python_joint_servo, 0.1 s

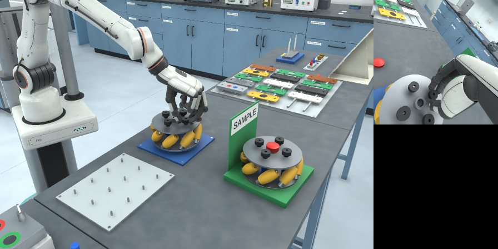R joints -29 17 98 20 42 -61, 579 379 112, 0 0 -100, 53 85 0, 19, tips 15 43 175, 34 83 177, 9 85 176, -14 61 80, -32 59 72. Torso joints 464. Camera 1399 -118 616, -75 45 -48, 53 85 -2
arm.servo_j([-0.497, 0.305, 1.706, 0.349, 0.726, -1.067])
arm.gripper.move(0.019)
arm.move_thumb(0.015, 0.043, 0.175)
arm.move_index(0.034, 0.083, 0.177)
arm.move_middle(0.009, 0.085, 0.176)
arm.move_ring(-0.014, 0.061, 0.080)
arm.move_little(-0.032, 0.059, 0.072)
torso.move(0.464)

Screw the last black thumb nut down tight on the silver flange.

arm.servo_j([-0.499, 0.305, 1.711, 0.353, 0.714, -1.057])
arm.gripper.move(0.023)
arm.move_thumb(0.017, 0.042, 0.175)
arm.move_index(0.034, 0.086, 0.177)
arm.move_middle(0.009, 0.087, 0.176)
arm.move_ring(-0.014, 0.061, 0.079)
arm.move_little(-0.031, 0.059, 0.072)
